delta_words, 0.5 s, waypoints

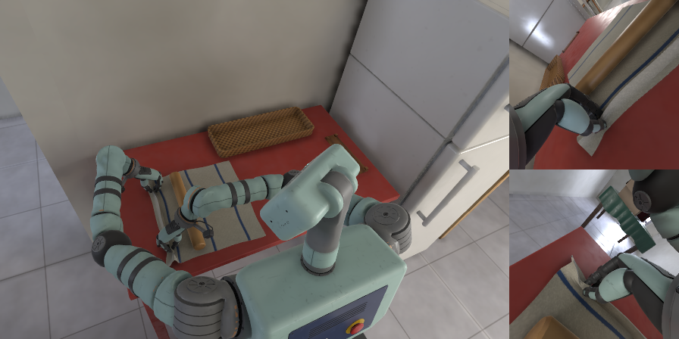R -162 934 478, -2 100 -2, -92 -3 -40, 0, tips 13 32 104, 18 45 106, 3 45 105. L -252 934 691, 2 100 1, -92 2 -40, 4, tips 12 -28 105, 18 -46 105, 4 -43 105. Base. Camera 947, 7 75 65, 100 -10 0

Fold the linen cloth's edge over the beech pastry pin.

R right 6 down 2 away 4 tipaway 1 close 1t503523490i498482493m501490496 L right 4 down 2 away 2 tipaway 0 close 4t501489498i500509498m500507499 B500501500
